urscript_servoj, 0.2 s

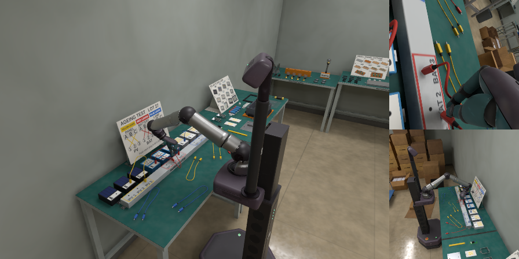R joints -8 63 -17 58 -1 98 126, 558 -41 89, -21 22 -95, -73 -68 0, 0, tips 13 45 125, 16 54 126, 6 45 63, -10 43 56, -22 42 51. Torso joints 685. Base. Camera -328 1086 1040, 47 -75 -47, -85 -53 0
servoj([-0.1452, 1.1005, -0.3024, 1.0073, -0.0205, 1.7082, 2.2012])
rq_move(255)
set_thumb([0.013, 0.045, 0.125])
set_index([0.016, 0.054, 0.126])
set_middle([0.006, 0.045, 0.063])
set_ring([-0.010, 0.043, 0.056])
set_little([-0.022, 0.042, 0.051])
set_torso([0.685])
set_base([0.000, 0.000, 0.0000])

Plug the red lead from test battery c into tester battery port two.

servoj([-0.1259, 1.1144, -0.3048, 0.9764, 0.0252, 1.7659, 2.2639])
set_thumb([0.015, 0.051, 0.123])
set_index([0.017, 0.047, 0.123])
set_middle([0.006, 0.045, 0.065])
set_ring([-0.010, 0.042, 0.059])
set_little([-0.021, 0.041, 0.051])
